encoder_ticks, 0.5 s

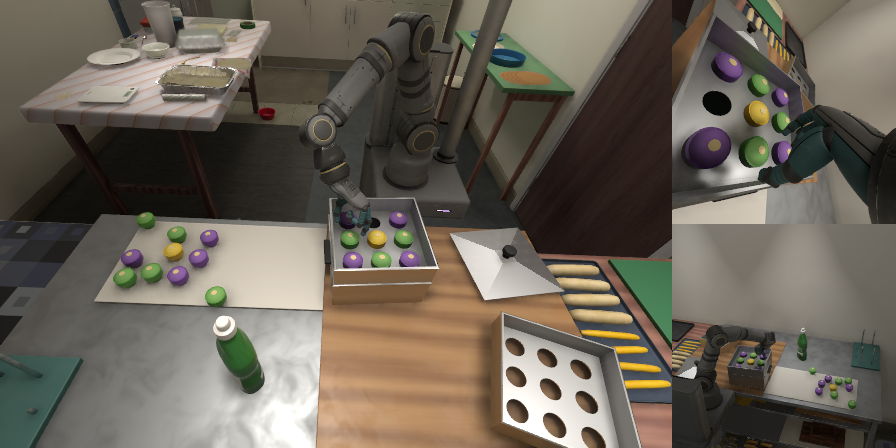R joints 76 13 33 107 34 66 -120, 388 -191 1046, 14 -9 -99, 54 84 0, 38, tips 13 5 104, 13 74 105, 5 36 62. Torso joints 580. Base. Camera 864 -237 1554, -69 2 -73, -2 100 4
2916,2196,2422,3270,2438,2795,679,38,13,5,104,13,74,105,5,36,62,580,0,0,2048

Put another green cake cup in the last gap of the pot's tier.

2893,2317,2390,3092,2367,2771,958,38,13,5,104,13,73,105,5,37,62,581,0,0,2048
